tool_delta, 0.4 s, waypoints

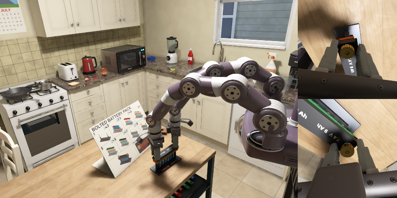R 111 725 1013, 1 100 -1, -8 1 100, 37. L -2 723 909, 0 100 0, -35 0 94, 36. Base. Camera 831, -2 40 92, 100 5 0

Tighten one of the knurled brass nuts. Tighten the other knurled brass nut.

R500500480500500500500 L500498480500500500500 B500500500
